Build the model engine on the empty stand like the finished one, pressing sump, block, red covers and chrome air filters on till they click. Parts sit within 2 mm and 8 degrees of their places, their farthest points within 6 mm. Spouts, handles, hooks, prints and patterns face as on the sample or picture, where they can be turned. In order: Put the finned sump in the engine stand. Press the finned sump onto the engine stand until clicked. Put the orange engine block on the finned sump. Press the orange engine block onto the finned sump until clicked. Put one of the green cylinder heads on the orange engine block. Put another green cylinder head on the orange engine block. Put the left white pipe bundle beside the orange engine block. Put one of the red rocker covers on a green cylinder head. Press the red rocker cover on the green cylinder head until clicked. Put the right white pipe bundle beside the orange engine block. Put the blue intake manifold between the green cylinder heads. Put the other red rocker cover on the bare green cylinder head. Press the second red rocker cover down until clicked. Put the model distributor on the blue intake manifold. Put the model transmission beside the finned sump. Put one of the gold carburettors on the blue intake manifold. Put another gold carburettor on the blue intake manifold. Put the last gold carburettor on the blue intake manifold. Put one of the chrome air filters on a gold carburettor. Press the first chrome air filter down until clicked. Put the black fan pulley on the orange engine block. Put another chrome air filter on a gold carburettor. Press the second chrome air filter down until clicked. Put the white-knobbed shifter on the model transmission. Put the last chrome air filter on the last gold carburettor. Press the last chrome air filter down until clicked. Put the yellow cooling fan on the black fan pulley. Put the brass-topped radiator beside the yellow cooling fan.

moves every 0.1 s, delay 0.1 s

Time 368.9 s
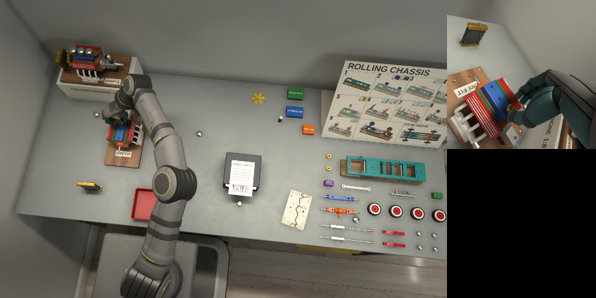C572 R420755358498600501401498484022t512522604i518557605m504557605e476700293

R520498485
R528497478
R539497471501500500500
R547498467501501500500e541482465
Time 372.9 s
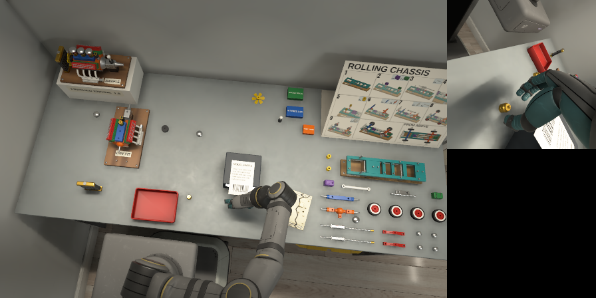C572 R520776294498599517400500491039t513514604i518565605m504565605e517698226

R500520500
R500517500t500504500i500495500m500495500
Rt500504500i500495500m500495500
R500505501i500495500m500495500
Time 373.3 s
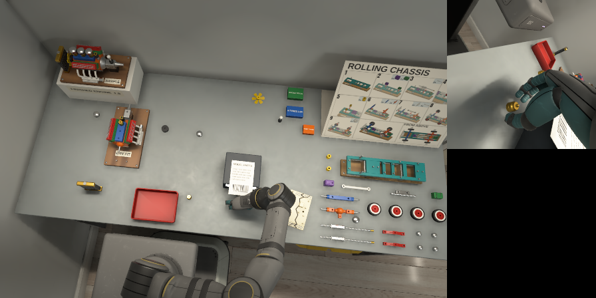C572 R520781294498599517400500491030t513517604i518560605m504560605e518701227

Rt499503500i500495500m500495500
Rt499503500i500495500m500495500
Rt500503500i500495500m500495500
R499500500t500503500i500495500m500495500
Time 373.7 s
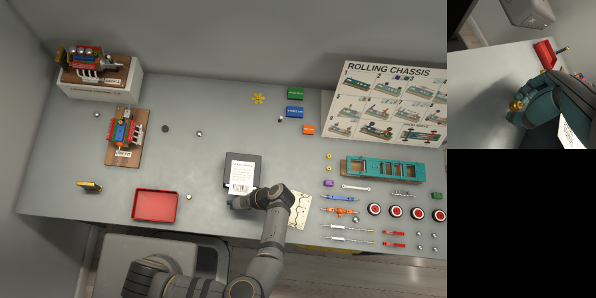C572 R520783294498599517400500491022t513520604i518554605m504555605e518702227

Rt500503500i500495500m500495500
Rt500504500i500495500m500495500
Ri500495500m500495500
Rt500499500i500499500m500495500
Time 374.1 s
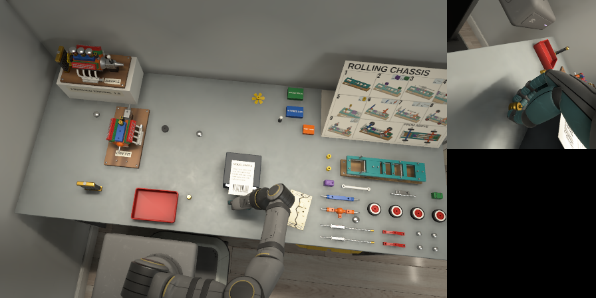C572 R520783294498599517400500491012t513523604i518548606m504548605e518702227

Rt500503500i500497499m500499500
Rt501508498i500495498m500499499
Rt501513497i499493497m500499498
Rm500498498
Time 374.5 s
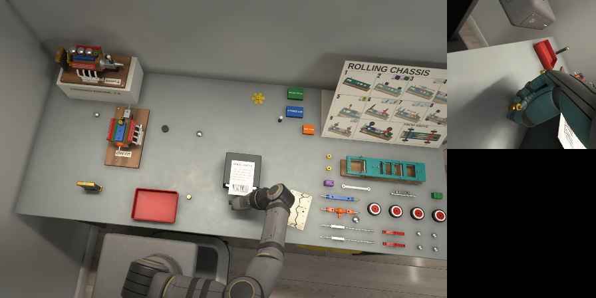C572 R520783294498599517400500491011t513523605i518546606m504546606e518702227

R500497501m500496498
R500491501t501508498i500494498e499499497
R500478501500501500500m500497499
R500463500500502500500
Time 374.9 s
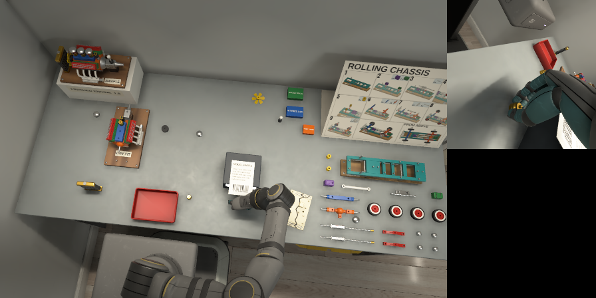C572 R520782294498599517400500491009t513525604i517547605m503546605e518701227

R500449501500503500500t500508498
R498440501500504500500
R491441506500504500500t500509498i499493498m500496499
R480450512500505500500t501511497
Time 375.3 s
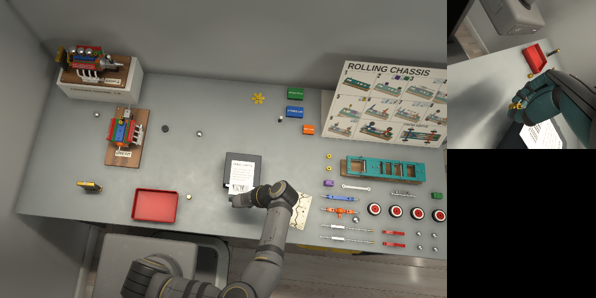C572 R520768294499599517400500494009t513525604i518546605m503546605e515695224

R467465520500505500500t501512497i499492497m501496498
R454481527500506500500
R445492532500507501500t501510497i500493497
R439497535500507501500t500508498i500495498m500497499
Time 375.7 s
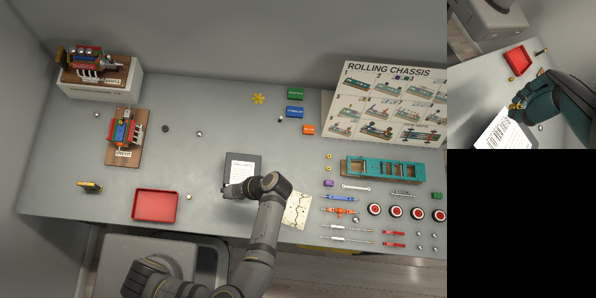C572 R511754299501599517400501499009t513525604i518546606m504546605e510687224

R438498536500507501500t501510498i500494498
R437499536500507500500t501511497m500496498
R437499536500507500500t501512497i499492497
R437499537500507500500
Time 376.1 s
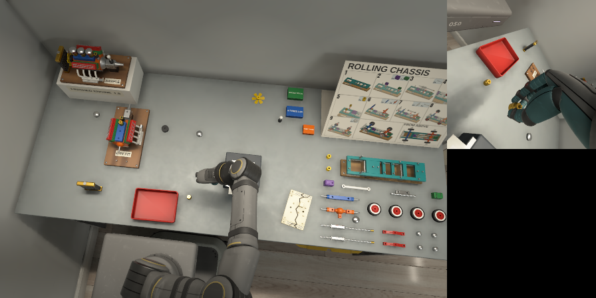C572 R494754308501599517400500506009t513525605i518546606m504547606e507682230

R438499537500507501500
R438499537500507501500
R437500537500507501500
R437499537501507500500
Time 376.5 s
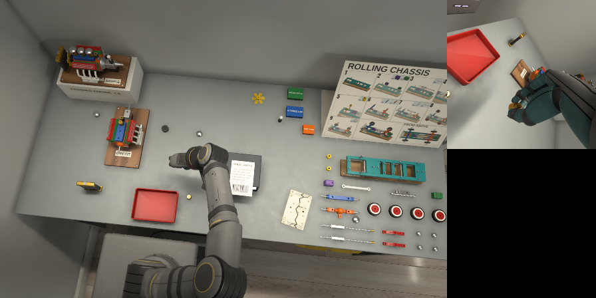C572 R471753321503599516401500515009t513525605i518546606m504546605e504679240

R437499537501507500500
R438499537501507500500
R438499537500508500500
R438499537500507500500
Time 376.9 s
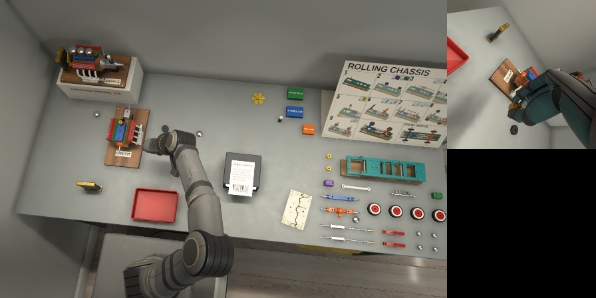C572 R451753333504599515403501523009t513525605i518546606m504546605e497676254

R438499537500507500500
R438500536501507500500
R444502533501507500500
R453506528501506500500
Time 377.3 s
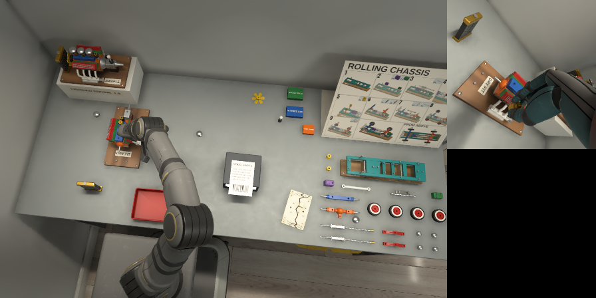C572 R431753344505599514405501530009t513525605i518546606m504546605e486676268

R467509521
R481510512
R491508506
R498505502
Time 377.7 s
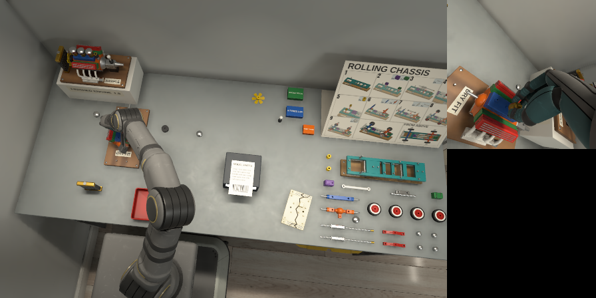C572 R419755351506599514406501535009t513525605i518546606m504546605e478678276

hold
hold
hold
hold
hold
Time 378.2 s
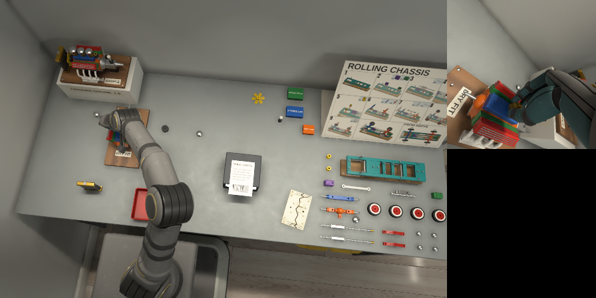C572 R418757352506599515406501535009t513525605i518546606m504546605e477679277

hold
R501500499
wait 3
R501499500498500502500
R502500499496500504500
hold
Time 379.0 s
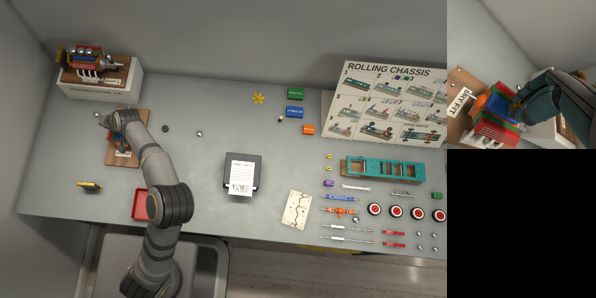C572 R418757352505599514406500535009t513525605i518546606m504546605e477679277

R502502500
hold
R500502500
R500503500
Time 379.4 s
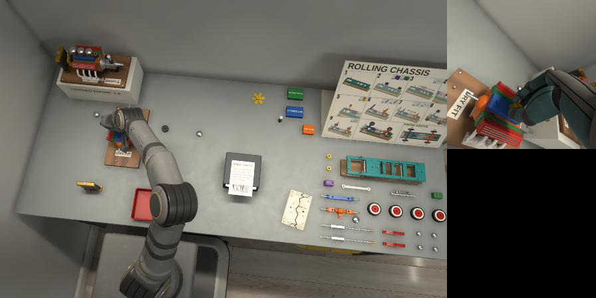C572 R418758352503599511406499535009t513525605i518546606m504546605e479680278

R500505500
R501506500
R501506500
hold
